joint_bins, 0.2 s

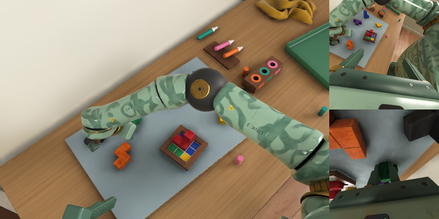R joints 105 11 -130 60 -116 96 -72, 610 -240 30, 2 -50 -87, 100 3 0, 24. L joints 85 29 -39 122 -105 104 -30, 357 20 347, -12 -73 -67, -99 7 11, 110. Torso joints 276. Base. Camera 266 57 848, 30 -42 -86, -83 -55 -2

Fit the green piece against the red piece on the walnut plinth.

133 130 128 133 129 131 127 50 128 128 128 128 128 128 128 255 128 128 128 128
